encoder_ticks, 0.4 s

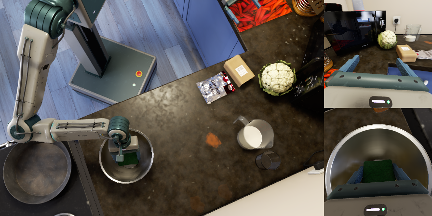R joints -6 57 118 30 -95 -100, 451 -544 68, 23 -40 -89, -87 -50 0, 83. L joints 13 18 97 64 -42 128, 699 255 118, 84 -51 -19, -54 -83 -15, 110. Torso joints 833. Camera 612 -563 1243, -9 22 -97, 93 38 0
1976,2700,3385,2394,972,912,83,2194,2256,3151,2780,1575,3501,110,833

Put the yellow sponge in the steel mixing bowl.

1974,2671,3346,2404,993,885,106,2194,2256,3151,2780,1576,3501,110,833
